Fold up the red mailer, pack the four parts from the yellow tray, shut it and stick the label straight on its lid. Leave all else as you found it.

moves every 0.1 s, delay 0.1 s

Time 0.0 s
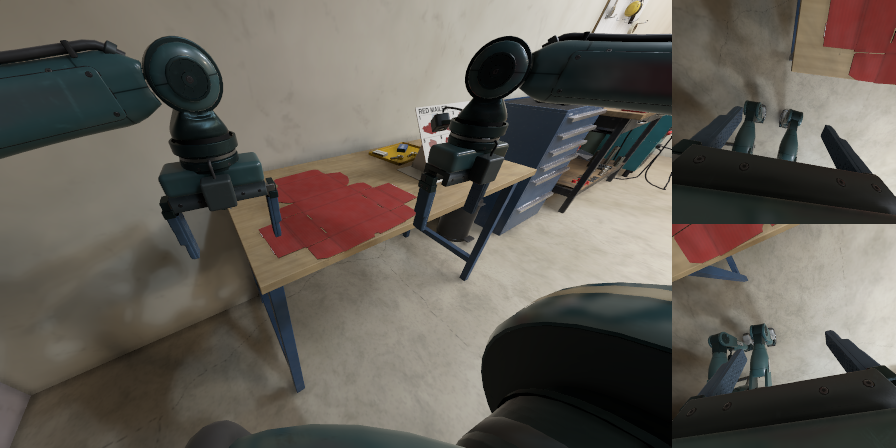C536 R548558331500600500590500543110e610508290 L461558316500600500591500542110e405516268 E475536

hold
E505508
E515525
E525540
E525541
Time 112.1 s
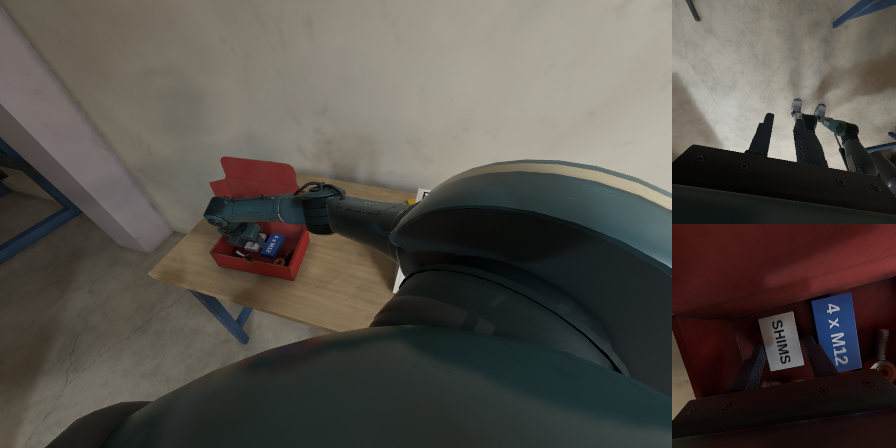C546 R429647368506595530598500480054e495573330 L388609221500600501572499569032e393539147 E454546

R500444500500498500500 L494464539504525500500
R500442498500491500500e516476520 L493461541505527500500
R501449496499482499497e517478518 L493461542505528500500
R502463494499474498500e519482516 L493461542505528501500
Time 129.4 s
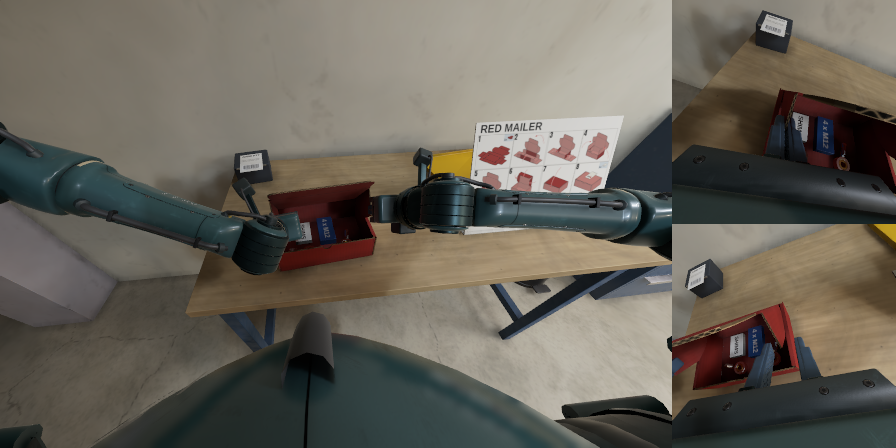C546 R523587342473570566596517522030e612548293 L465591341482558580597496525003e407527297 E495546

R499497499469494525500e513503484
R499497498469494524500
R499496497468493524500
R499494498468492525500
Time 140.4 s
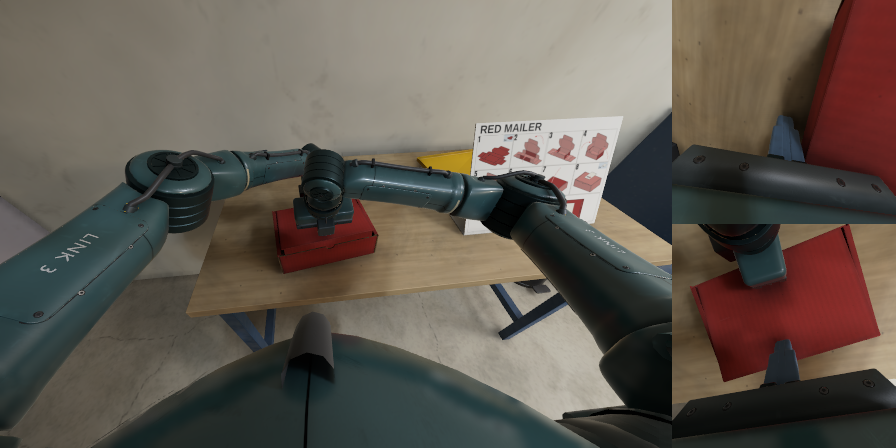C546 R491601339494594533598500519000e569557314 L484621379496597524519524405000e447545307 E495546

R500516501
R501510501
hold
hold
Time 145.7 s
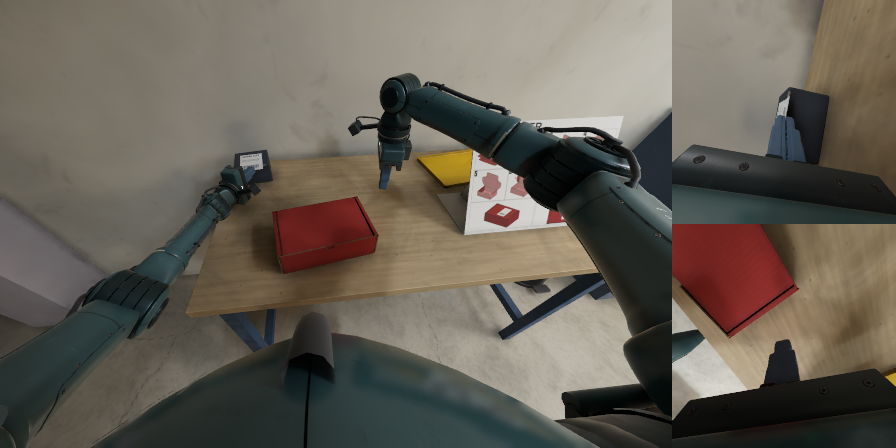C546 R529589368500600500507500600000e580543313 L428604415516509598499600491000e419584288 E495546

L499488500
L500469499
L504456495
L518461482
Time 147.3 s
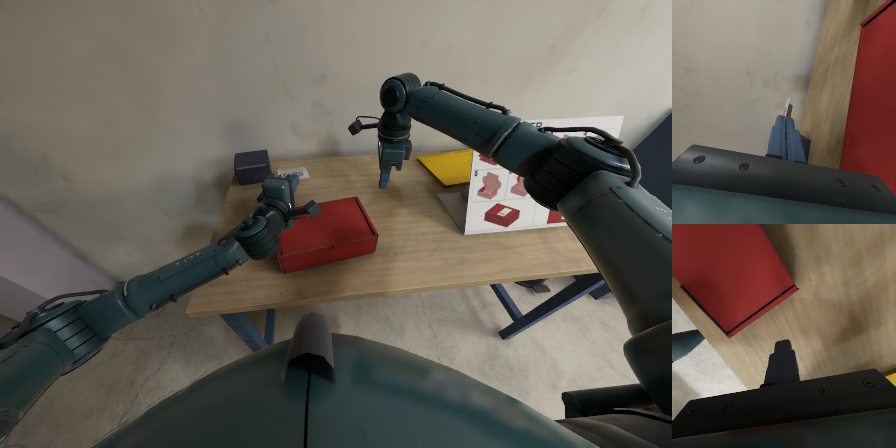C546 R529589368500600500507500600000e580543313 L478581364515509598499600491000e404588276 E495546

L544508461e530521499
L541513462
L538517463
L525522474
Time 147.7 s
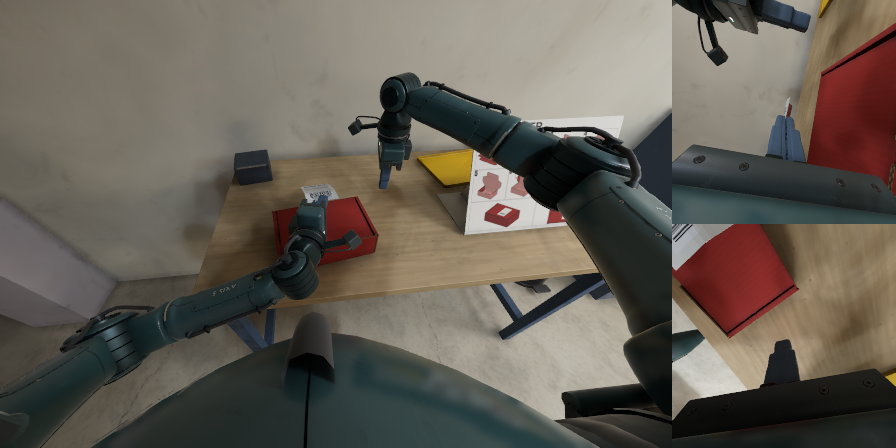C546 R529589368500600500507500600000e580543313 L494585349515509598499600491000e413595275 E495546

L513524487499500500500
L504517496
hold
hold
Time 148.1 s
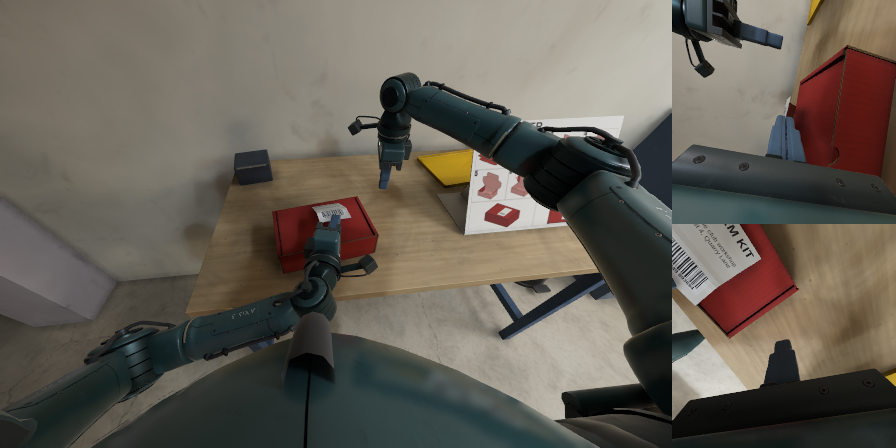C546 R529589368500600500507500600000e580543313 L499592344515510598499599490000e419600271 E495546

hold
hold
hold
L500499501
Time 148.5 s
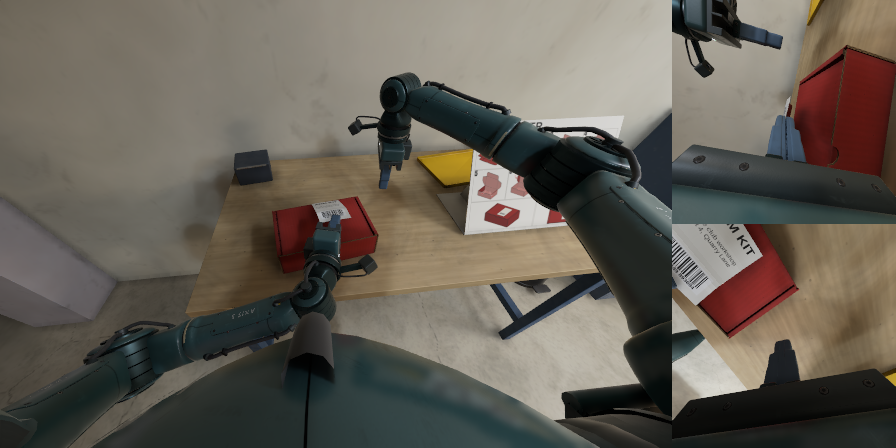C546 R529589368500600500507500600000e580543313 L499592344515510598499599490000e419600271 E495546

hold
hold
hold
R486500498500496500500 L499508499
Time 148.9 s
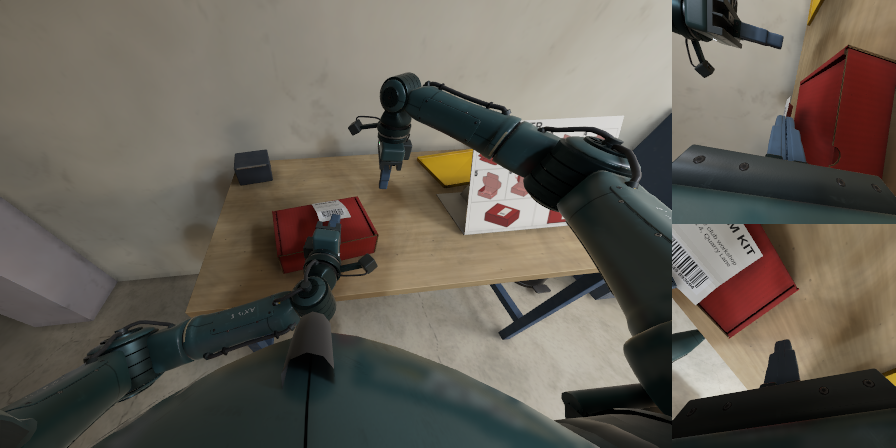C546 R529589368500600500507500600000e580543313 L499592344515510598499599490000e419600271 E495546

R471501497500492500500 L498515499499500499500
R457502495500489500500 L497517498496500498500
R450502494500487500500e466497506 L498514497494500498500
R445501493500486500500e460496505 L500511496494500499500
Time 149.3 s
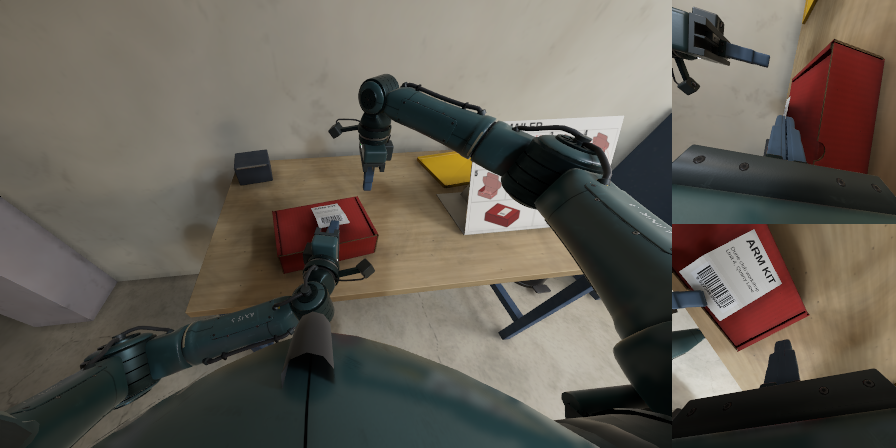C546 R513590366500600500492500600000e568543316 L498598344516514598501599485000e418601268 E495546

R446503493500486501500e458498504 L500508497495500499500
R452514493500488500500
R462525495500490500500 L499501500
R478530497
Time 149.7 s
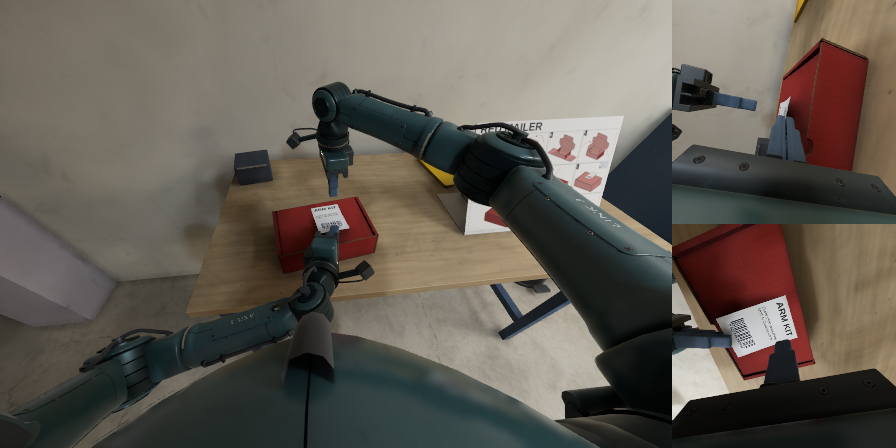C546 R495593364500600500476500597000e555543317 L499600343516519597502598481000e419602268 E495546

R492528499501498500500 L500500500
R500522500
R500516500
R500509501
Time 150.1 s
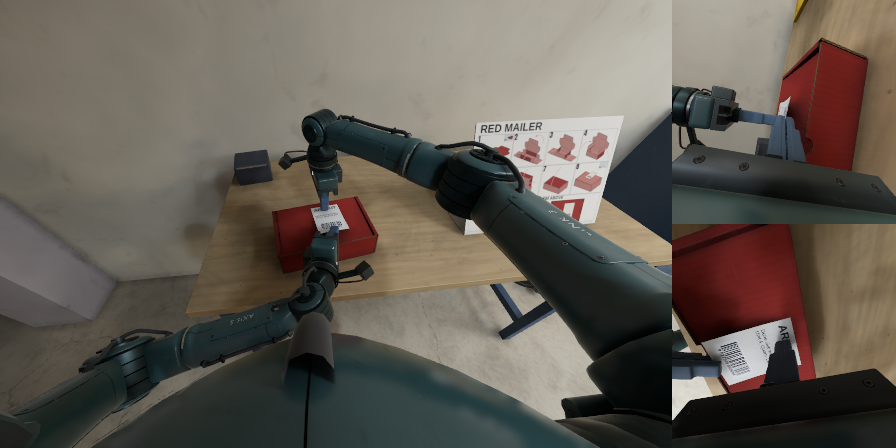C546 R491604363500600500472500596000e549549316 L498600343516519597502598481000e418602268 E495546

hold
R500503500
hold
hold
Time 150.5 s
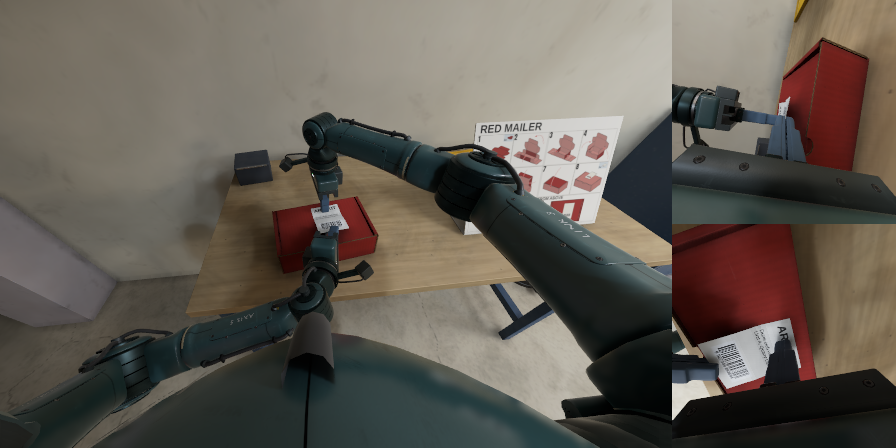C546 R491605363500600501472500596000e549550316 L498600343516518597502598481000e418602268 E495546

L500500500500500500514
hold
hold
hold
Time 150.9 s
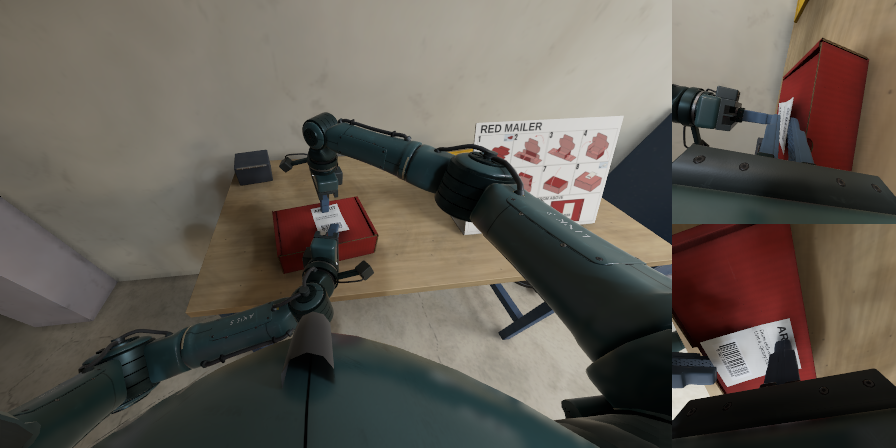C546 R491605363500600501473499596000e549550316 L498600343516518597502598481014e418602268 E495546

L500500499
L500497496
R500503500 L500495491
L499494484e497500498
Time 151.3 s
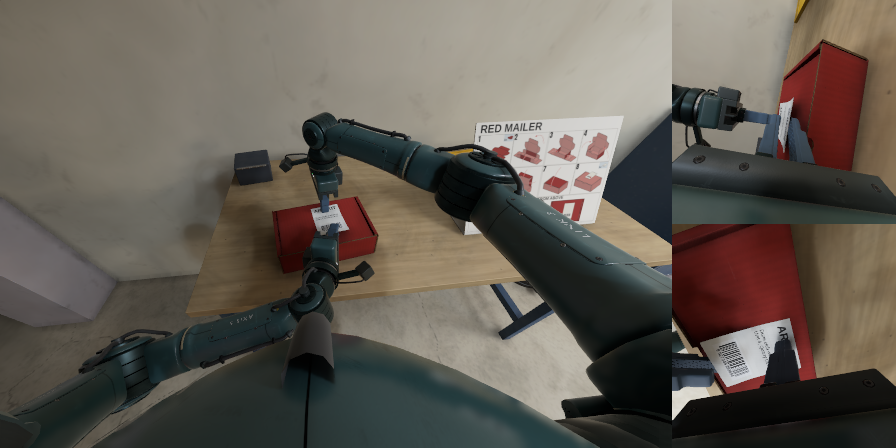C546 R491605363500600501473499596000e549550316 L498599342516518597502598481014e418602268 E495546

L499495479499500500486
L508499476497500499500
L516504476495500499500
L514516485
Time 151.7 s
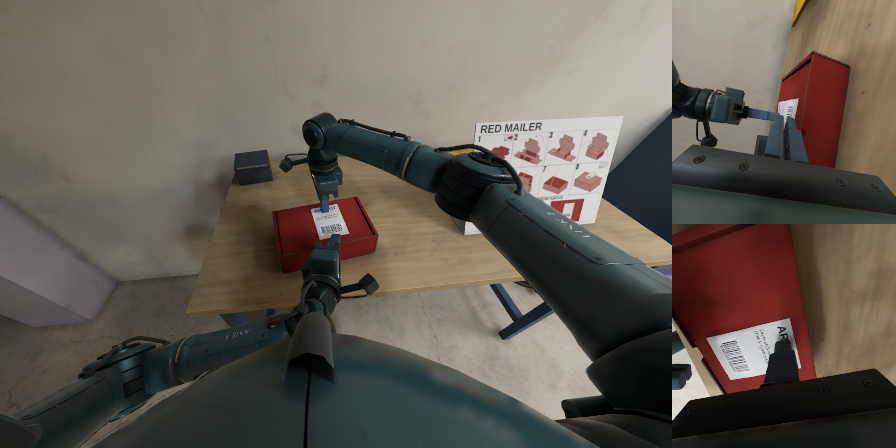C546 R491605364500600501473499596000e549550316 L502599331516522596503597477000e421604265 E495546

L505526497
L498523507
R500503499 L497514511
R502503494 L497506508
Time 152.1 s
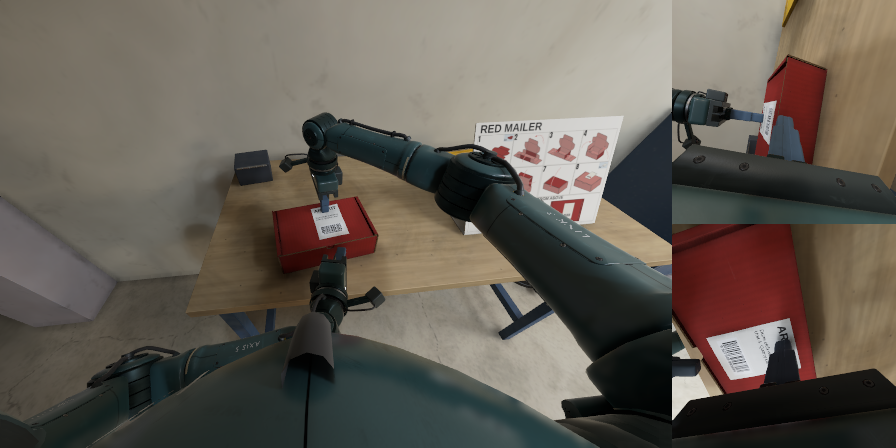C546 R491605363500600501473499596000e549550316 L502607332516523596503597477000e421605263 E495546

R504503487 L499502503
R506504479
R507504475 L500500501
R508503473e523503499
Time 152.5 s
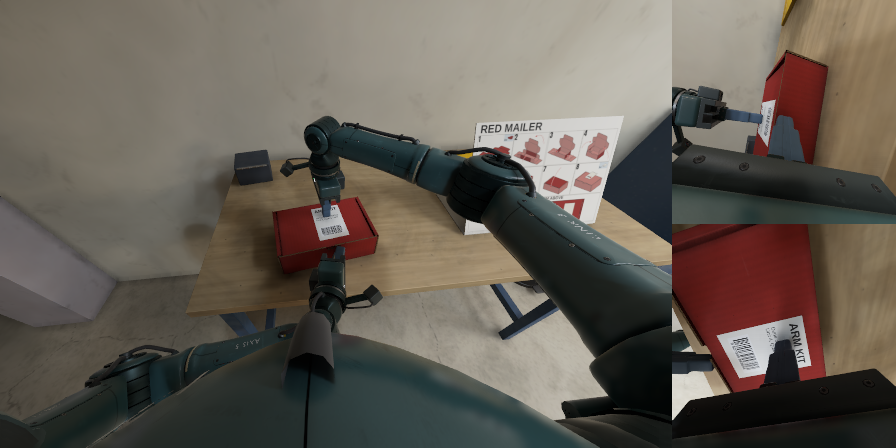C546 R492605358500600502472498596000e555551316 L502608333516523596503597476000e421605263 E495546

R508503471e523503498
R509503471e521502498
R508503472
R505503482
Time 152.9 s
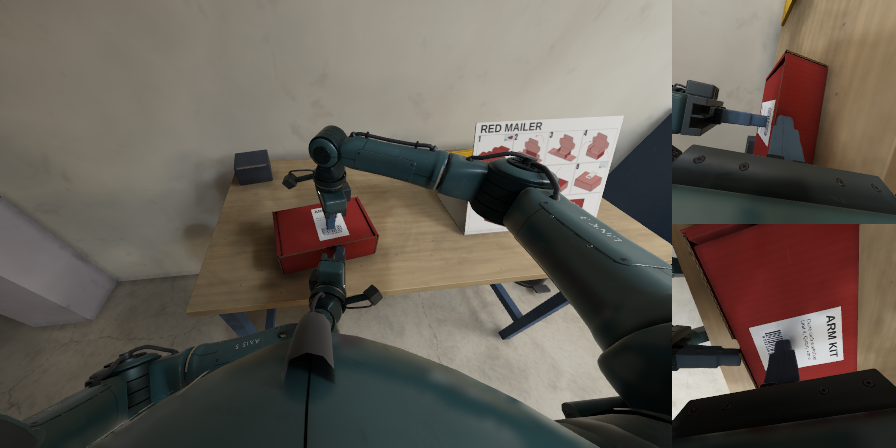C546 R496606345500600501473499596000e566552315 L502608333516523596503597476000e420605263 E495546

hold
R501502498
hold
R501500498499500500540 L499498500499500499540
R501488499499500500540 L499490494497500499540
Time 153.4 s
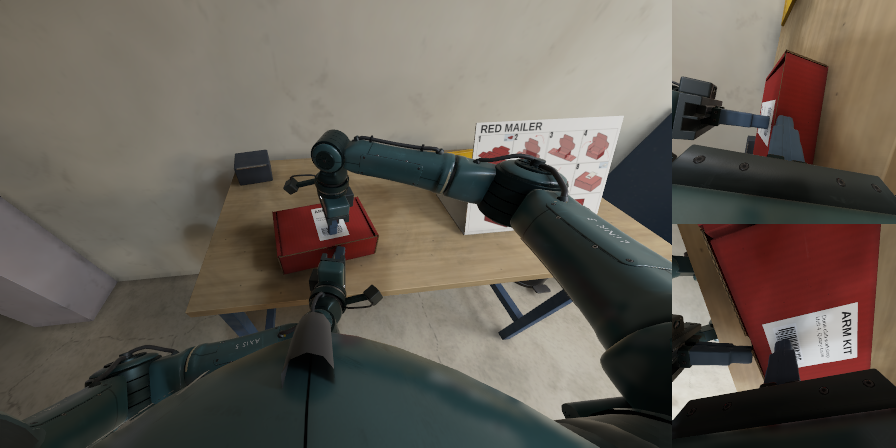C546 R497606343500600501473499596000e567552315 L502608333516523596503597476000e420605263 E495546

R505474500500500500540 L497478489494499498540e501498505
R522466500500500500540 L491470489486499496540e500495510
R540468499500500500540 L484465493479500494538e500491514
R550472499500500500534 L481463496476500493500e502489519
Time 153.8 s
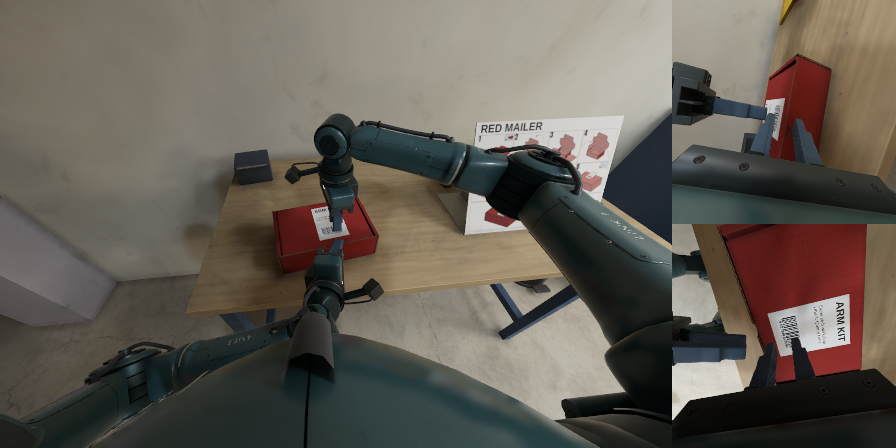C546 R501597343500600500473500596026e571548315 L500600329517533593507594466031e421604265 E495546

R553475498 L481464496476500493500
R554477497 L484471496480500495500
R552477497 L489479496486500496500
R542481498 L494489498493500498500
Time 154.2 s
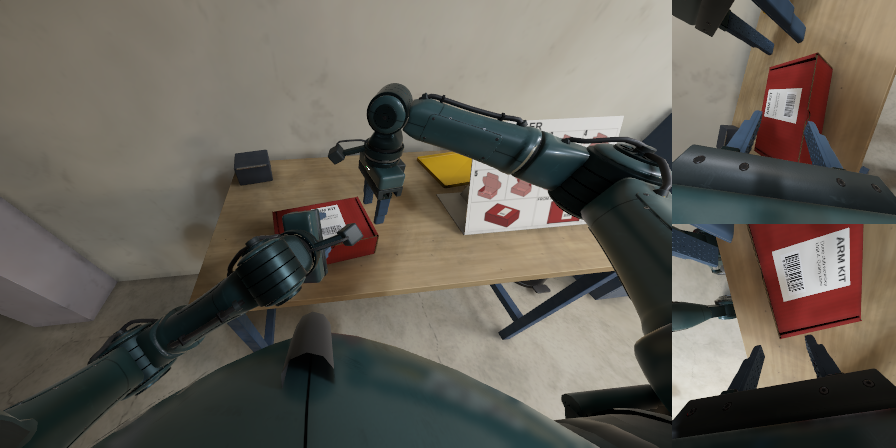C546 R523586342500600501473499596060e590544309 L492585327521559578514577437060e422600273 E495546

R530486499
R516494499
R506498500500500500500
R500500500
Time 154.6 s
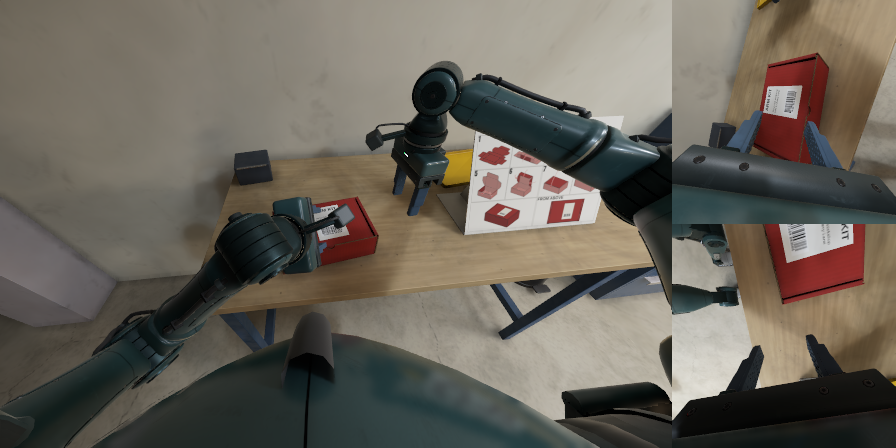C546 R536580341500600500473500596060e600541304 L491583327523564574516572433060e424598275 E495546

L500500500
hold
hold
hold
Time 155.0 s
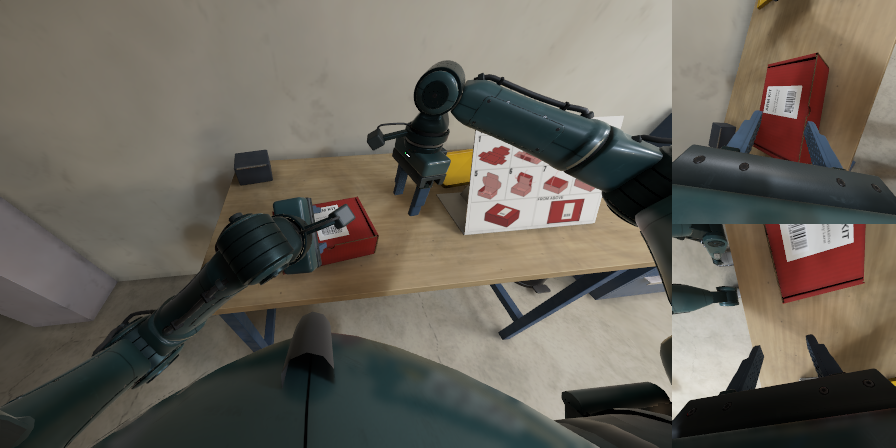C546 R536580341500600500473500596060e600542304 L491583327523564574516572433060e424598275 E495546

hold
hold
hold
hold
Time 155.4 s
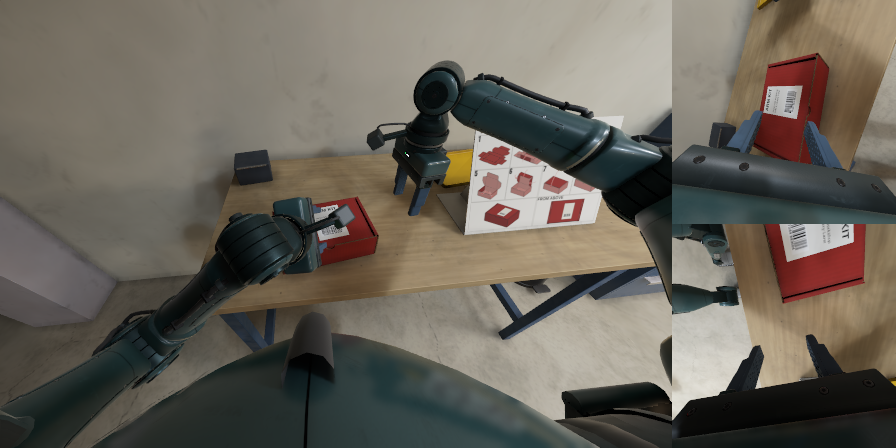C546 R536580341500600500473500596060e600541304 L491583327523564574516572433060e424598275 E495546

hold
hold
hold
hold
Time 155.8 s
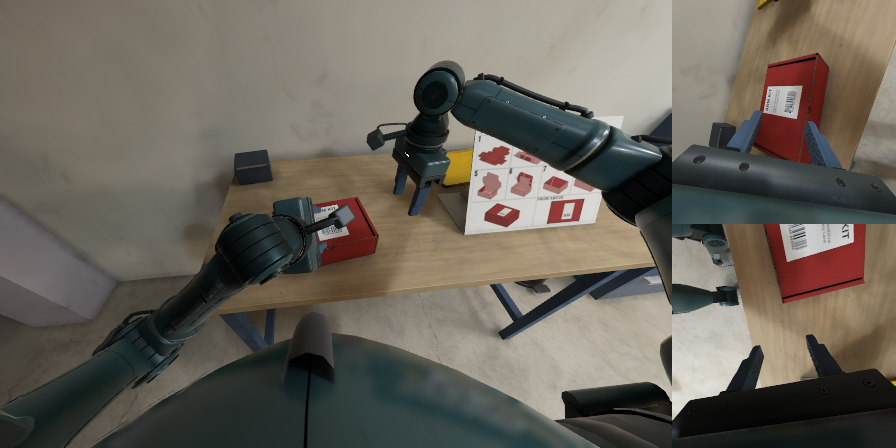C546 R536580341500600500473500596060e600541304 L491583327523564574516572433060e424598275 E495546

done
